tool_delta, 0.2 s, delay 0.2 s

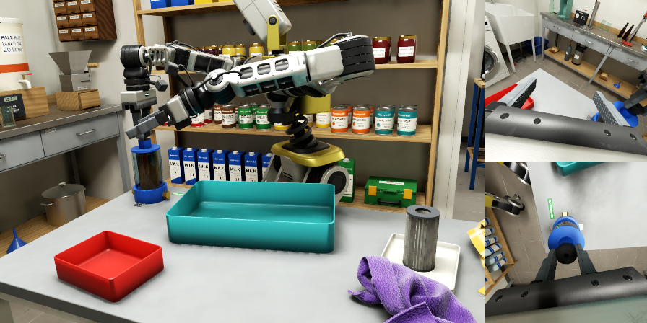R -291 222 1093, 0 100 0, -27 0 -96, 36. L -245 166 882, -92 39 -3, -3 0 100, 110. Base. Camera 421, -1 28 96, 100 5 0

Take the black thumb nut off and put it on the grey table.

R498501498500500389464 L500500500 B500500500
